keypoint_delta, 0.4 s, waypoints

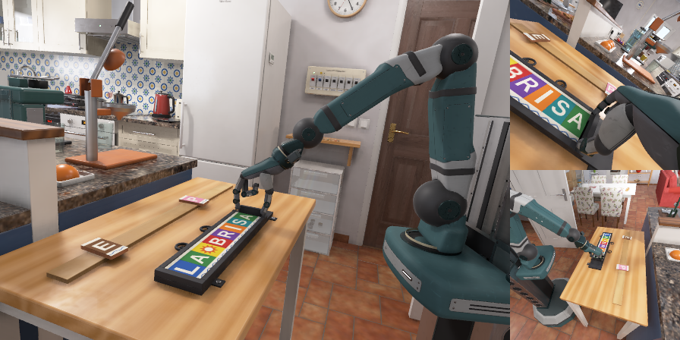R 15 272 778, -5 99 -16, -94 0 33, 36, tips 15 12 124, 15 81 125, 6 45 63. Camera 308, 2 22 98, 100 -10 0

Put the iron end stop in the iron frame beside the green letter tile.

R500496500486500504514500494t501512499i501487499m500500500
